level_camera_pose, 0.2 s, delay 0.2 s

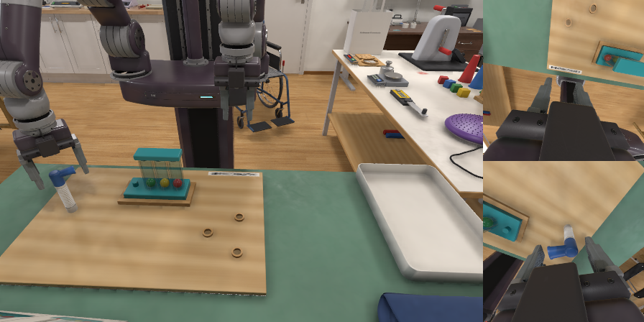R -414 398 499, 0 100 1, -80 1 -61, 82. L -8 283 584, 0 100 1, -100 0 4, 45. Base. Camera 1355, 0 58 81, 100 0 0
R397599375500600501420501439082 L498571396500600501400500504045 B500500500

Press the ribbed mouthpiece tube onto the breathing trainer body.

R397599375500600501420501439040
